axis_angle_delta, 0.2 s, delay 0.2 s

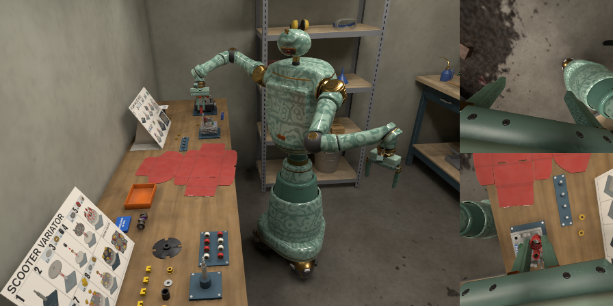R 352 -472 189, 17 22 -96, 82 -57 1, 19. L 153 572 84, 0 0 -100, 0 -100 0, 110. Base. Camera 1352 1103 832, -54 -71 -46, -78 62 -4

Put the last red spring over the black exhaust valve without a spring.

right position: 0.1 0.1 0.0; rotation: -0.62 0.78 0.04 0.2; gripper: 0.0
left position: 0.1 0.1 -0.1; rotation: -0.82 0.56 -0.11 0.1
base: -2.2 -0.8 -1.0
